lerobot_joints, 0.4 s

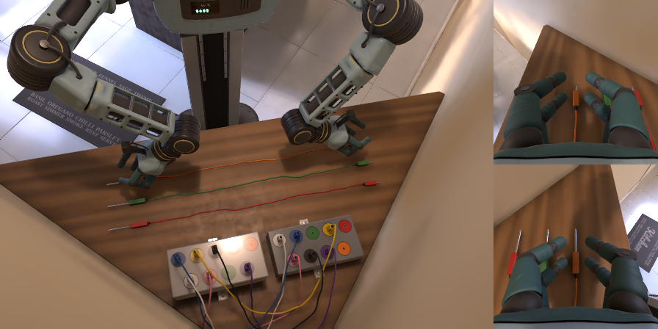R joints 102 34 -130 109 -103 100 77, 411 -299 54, -2 -72 -70, -100 2 0, 26, tips 19 -21 131, 19 21 131, -19 22 131, -19 -21 131. L joints 105 18 -145 102 -98 99 79, 422 322 57, 2 88 -47, 100 -2 0, 26, tips 19 21 131, 19 -21 131, -19 -21 131, -19 22 131. Torso joints 742. Base. Camera 819 -126 906, -40 13 -91, 22 98 5
{"right_j1.pos": 101.8, "right_j2.pos": 33.7, "right_j3.pos": -129.9, "right_j4.pos": 109.2, "right_j5.pos": -103.1, "right_j6.pos": 100.1, "right_j7.pos": 76.5, "right_grip.pos": 23, "right_thumb_x.pos": 18.6, "right_thumb_y.pos": -20.9, "right_thumb_z.pos": 130.8, "right_index_x.pos": 18.6, "right_index_y.pos": 21.1, "right_index_z.pos": 131.0, "right_middle_x.pos": -18.6, "right_middle_y.pos": 21.7, "right_middle_z.pos": 131.2, "right_ring_x.pos": -18.6, "right_ring_y.pos": -21.1, "right_ring_z.pos": 130.9, "left_j1.pos": 105.0, "left_j2.pos": 17.8, "left_j3.pos": -145.0, "left_j4.pos": 102.3, "left_j5.pos": -98.3, "left_j6.pos": 99.2, "left_j7.pos": 79.2, "left_grip.pos": 24, "left_thumb_x.pos": 18.6, "left_thumb_y.pos": 21.3, "left_thumb_z.pos": 130.8, "left_index_x.pos": 18.6, "left_index_y.pos": -21.2, "left_index_z.pos": 130.9, "left_middle_x.pos": -18.6, "left_middle_y.pos": -21.3, "left_middle_z.pos": 131.1, "left_ring_x.pos": -18.6, "left_ring_y.pos": 21.6, "left_ring_z.pos": 131.2, "t1.pos": 741.8, "forward.pos": 0.0, "left.pos": 0.0, "turn_left.pos": 0.0}

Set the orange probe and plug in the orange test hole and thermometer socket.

{"right_j1.pos": 99.6, "right_j2.pos": 32.9, "right_j3.pos": -130.8, "right_j4.pos": 107.7, "right_j5.pos": -104.8, "right_j6.pos": 98.3, "right_j7.pos": 76.8, "right_grip.pos": 5, "right_thumb_x.pos": 18.6, "right_thumb_y.pos": -14.7, "right_thumb_z.pos": 129.1, "right_index_x.pos": 18.6, "right_index_y.pos": 11.7, "right_index_z.pos": 128.3, "right_middle_x.pos": -18.6, "right_middle_y.pos": 11.5, "right_middle_z.pos": 128.5, "right_ring_x.pos": -18.6, "right_ring_y.pos": -12.2, "right_ring_z.pos": 128.2, "left_j1.pos": 100.6, "left_j2.pos": 18.9, "left_j3.pos": -143.2, "left_j4.pos": 99.8, "left_j5.pos": -101.5, "left_j6.pos": 100.2, "left_j7.pos": 79.3, "left_grip.pos": 4, "left_thumb_x.pos": 18.6, "left_thumb_y.pos": 14.1, "left_thumb_z.pos": 129.1, "left_index_x.pos": 18.6, "left_index_y.pos": -11.2, "left_index_z.pos": 128.2, "left_middle_x.pos": -18.6, "left_middle_y.pos": -10.8, "left_middle_z.pos": 127.8, "left_ring_x.pos": -18.6, "left_ring_y.pos": 10.8, "left_ring_z.pos": 127.9, "t1.pos": 740.1, "forward.pos": 0.3, "left.pos": 0.0, "turn_left.pos": 0.0}
